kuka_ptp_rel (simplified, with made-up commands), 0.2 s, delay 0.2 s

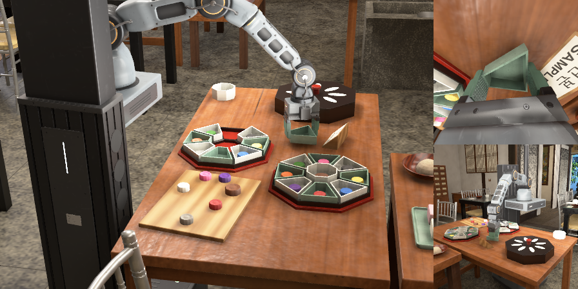R joints 71 69 67 -1 43 82, 244 -532 37, -1 -1 -100, 46 -89 0, 73. Torso joints 545. Base. Camera -1519 -919 834, 85 32 -42, 34 -94 -2

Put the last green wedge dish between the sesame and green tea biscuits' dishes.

PTP_REL {A1 -0.28, A2 -6.72, A3 9.02, A4 0.17, A5 -2.00, A6 -7.47}
GRIP(66.6)
